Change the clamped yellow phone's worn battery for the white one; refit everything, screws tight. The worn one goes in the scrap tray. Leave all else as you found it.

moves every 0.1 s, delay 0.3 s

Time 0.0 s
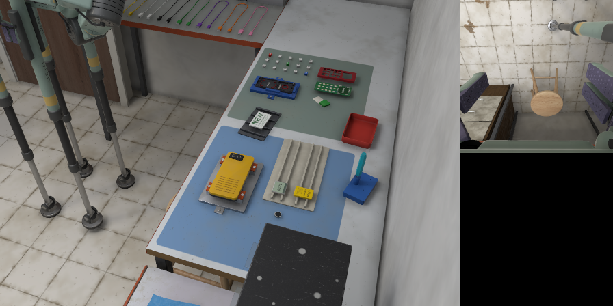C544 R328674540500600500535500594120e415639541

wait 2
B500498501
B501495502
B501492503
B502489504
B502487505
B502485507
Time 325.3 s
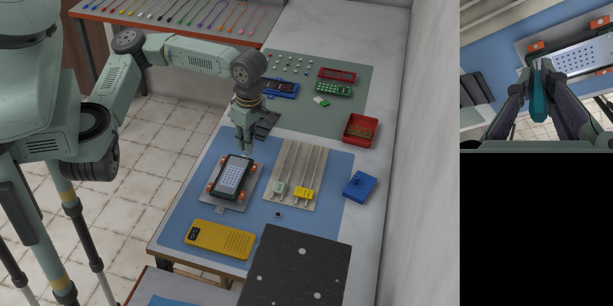C544 R511708476500600500423501437012e433662520

R499501500500554500500e498498500
R500501500499555500500e497496500
R500501500500555500500
R500501499500554500500e501502500
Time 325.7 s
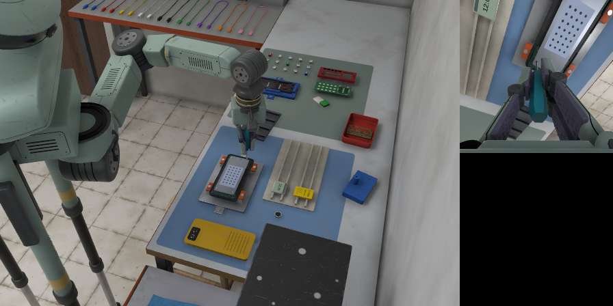C544 R511708476500600500400500500012e433662520

R500501500500553500500e500497499
R499501500500555500500
R499501500500554500500e500501500
R500501500500555500500e498496500
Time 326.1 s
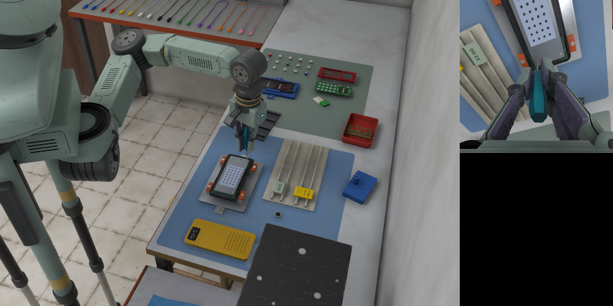C544 R511708476500600500430500571012e433661520

R500501500500554500500
R500501500501551500500
R500501500500532500500
R500500500500512500500
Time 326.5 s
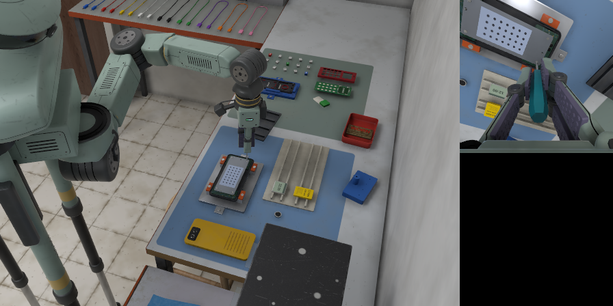C544 R510708476500600499502501600012e433661520

R500497500
R500494500500496500500
R500494500500478500500
R500497500500458500500
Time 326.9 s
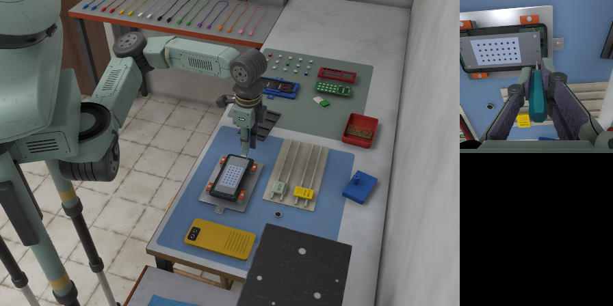C544 R510708476500600500540500592012e434664520

R500500500500448500500
R500501500500446500500
R501500500500447500500e495480496
R500500499499446500500
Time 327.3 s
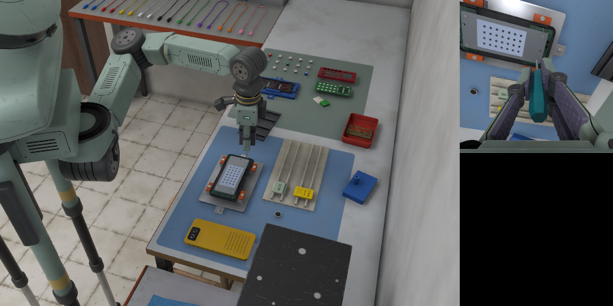C544 R510707476500600500489500599012e433659519

R500500500500445500500e497488497
R500500500500445500500
R501500500500446500500
R500500500500446500500
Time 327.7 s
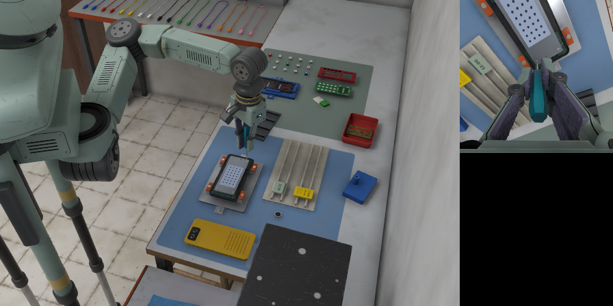C544 R511707475500600500429500570012e431653518

R500500500500446500500e499496499
R500500501500445500500e499499500
R501501501500447500500e500503501
R500501500500447500500e500502501
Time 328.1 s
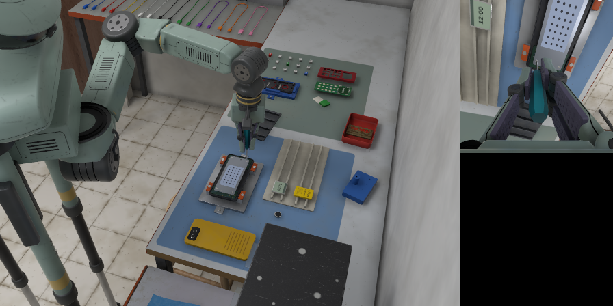C544 R511707476500600500400500498012e430647516

R500500500500446500500e499499500
R500500500500446500500e500500500
R500500500500446500500e499498499
R500500500500445500500e500503501
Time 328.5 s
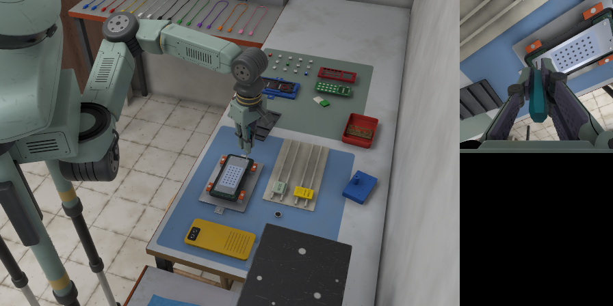C544 R511707476500600500438500421012e430647516

R499500501500446500500e499500500
R500500500500445500500e500497499
R500501500500445500500e499496499
R500500500500445500500e501503501
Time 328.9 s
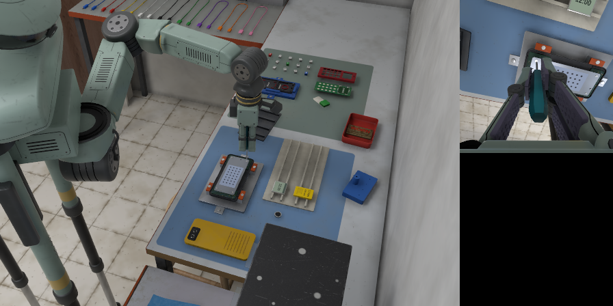C544 R511707476500600500512500401012e430648516

R499500500500447500500
R500501500500450500500e501504501
R499502499500467500500e502510503
R500503499
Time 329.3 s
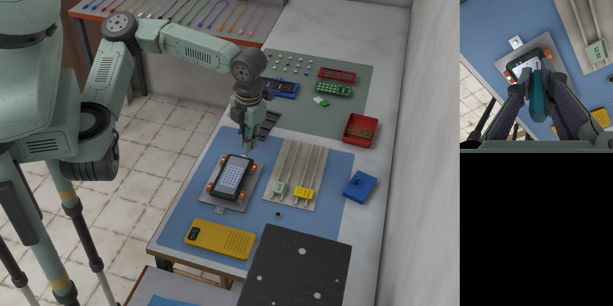C544 R511707476500600500573500432012e430647516

R499502501
R499501502
R500501501
R502501498
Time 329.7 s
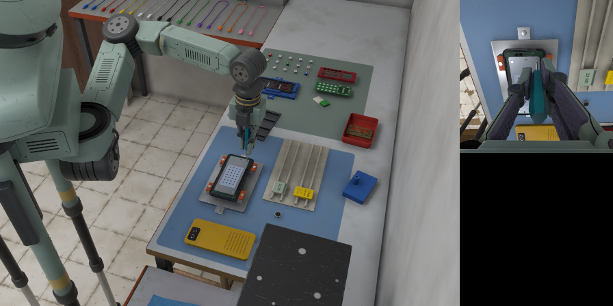C544 R510708476500600500594500465012e430649517

R501501500
R501501502500500500500
R501501501
R502501498
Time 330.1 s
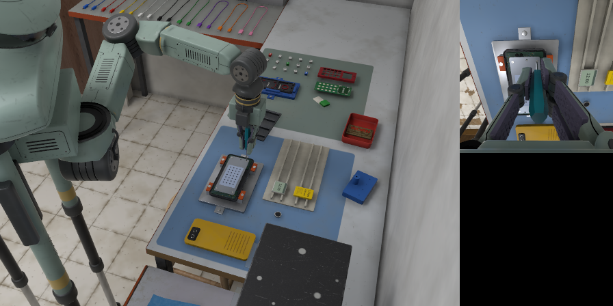C544 R511708476500600500593500464012e430649517

R501501498
R500501500
R499501500
hold
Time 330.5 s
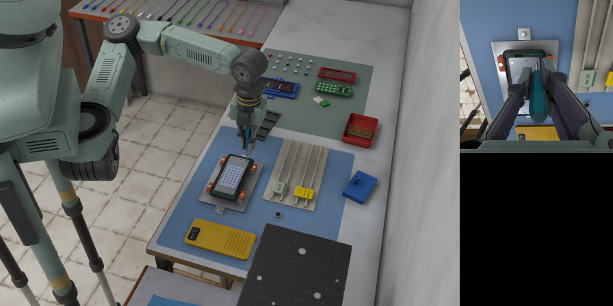C544 R511708476499600500594501465012e431649517

hold
R500501500500522500500
R500501500500544500500
R500501500500554500500
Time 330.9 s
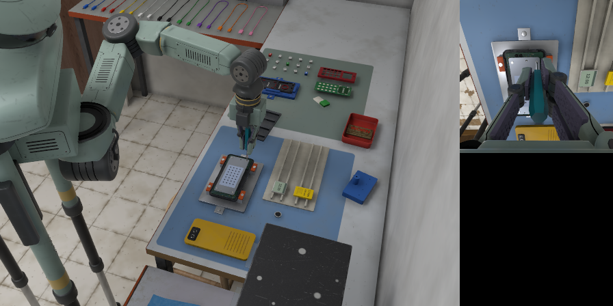C544 R511708476500600500594500465012e430649517

R500501500500554500500
R500501500500554500500e505521504
R500501500500555501500
R500501500500554501500
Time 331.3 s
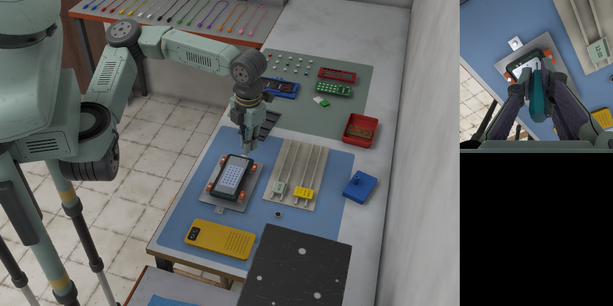C544 R511708476500600500557500418012e431653518

R500501499500555500500e502506501
R500501499500554500500e499498500
R500501500500554500500
R500501500499555501500e500500500
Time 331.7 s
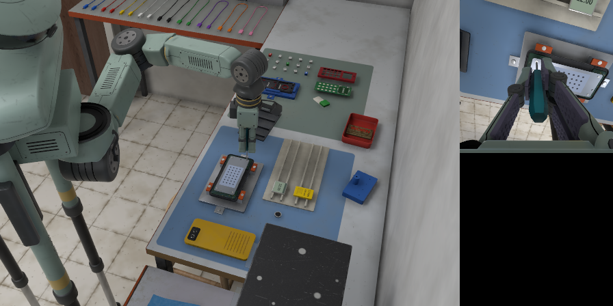C544 R511708476500600500482500402012e433661520

R500501500500554501500e499497500
R500501499500554500500
R500501499500555500500e502507501
R500501500500555500500e500497499
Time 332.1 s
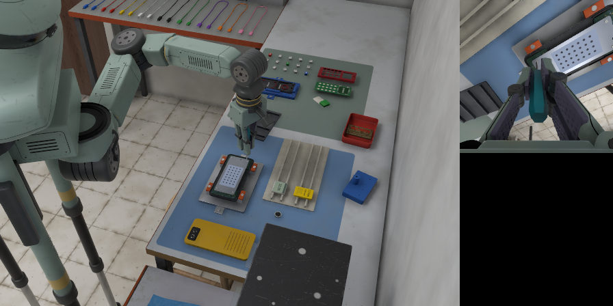C544 R511708476500600500417500444012e433661520

R499501500500555500500
R499501500500554500500e499504501
R500501500500553501500e501496499
R500501500500554501500
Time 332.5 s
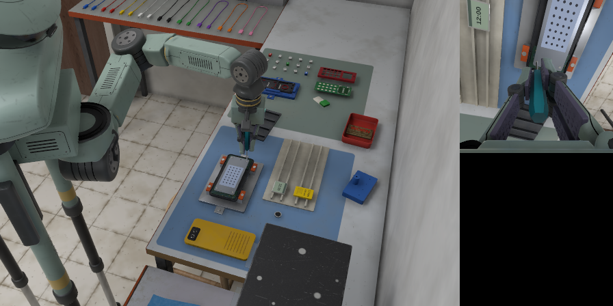C544 R511708476501600500405500530012e433662520

R499501500500555500500e501503500
R499501500500554500500e498494499
R499501500500555500500
R500501500500554500500
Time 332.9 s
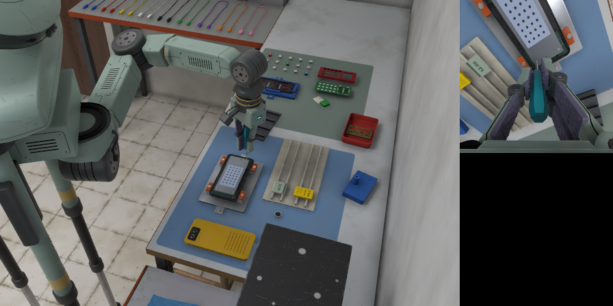C544 R511708476500600500454500589012e433662520

R500501500500550501500
R500501500500533501500
R500500500500513500500
R499497500
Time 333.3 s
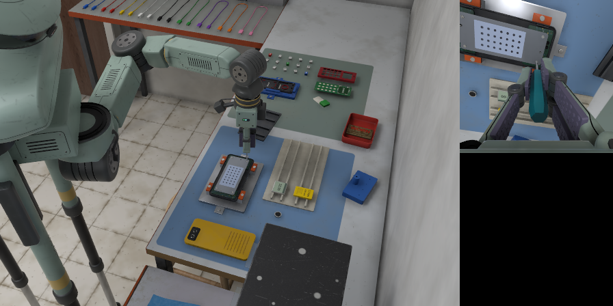C544 R510708476500600500520500598012e433663520

R500494500500497500500
R500495500500478500500
R500497500500458500500e496484498
R500500500500447500500
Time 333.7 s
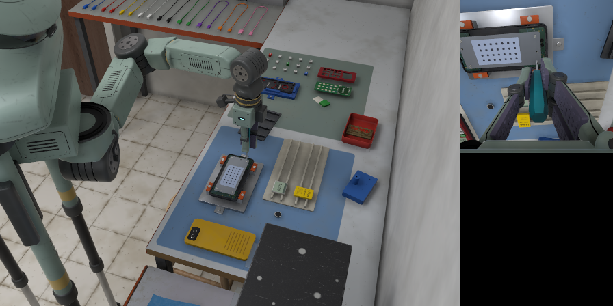C544 R510707476500600500538500592012e434665520

R500500500500446500500
R501500500500444500500
R501500500500445500500
R500500499500445500500
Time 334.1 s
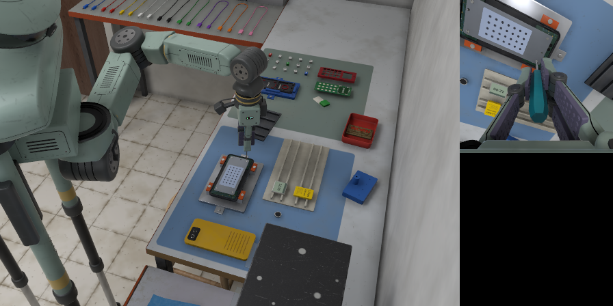C544 R510707476500600500481500598012e433660519

R500500500500445500500e497489497
R500500500500445500500
R501500500500446500500
R500500500500446500500e496485496
